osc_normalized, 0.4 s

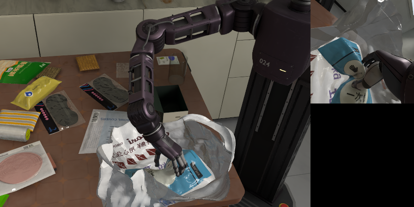R 503 -102 834, 16 7 -99, -39 92 0, 55, tips 12 6 105, 18 73 105, 3 73 105, -11 74 102, -23 75 92. Base. Camera 1134 292 1720, -61 -45 -65, -63 78 6

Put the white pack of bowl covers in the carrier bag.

[0.001, -0.001, 0.025, 0.000, 0.000, 0.000, -0.37, 0.000, 0.000, 0.000, 0.000, 0.000, 0.000, 0.000, 0.000, 0.000, 0.000, 0.000, 0.000, 0.000, 0.000, 0.000, 0.000, 0.000, 0.000]
